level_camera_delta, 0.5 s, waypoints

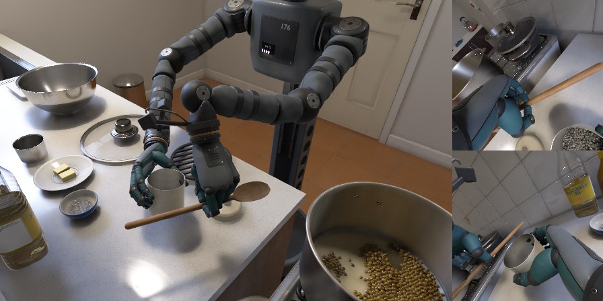R -121 476 497, 64 27 -72, -72 -13 -68, 74, tips 15 3 125, 21 91 126, 4 92 126, -13 93 122, -27 89 109. L -32 462 427, -9 100 -2, -45 -2 89, 0, tips 17 -36 105, 19 -55 107, 6 -45 63, -10 -43 56, -22 -42 51. Camera 1418, 1 59 80, 100 -2 0

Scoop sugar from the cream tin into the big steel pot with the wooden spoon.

R495478512487493514485t501533497i500482500m500491500r500495500 L463444528502542505500t503481489i505519486m500500500r500500500l500500500
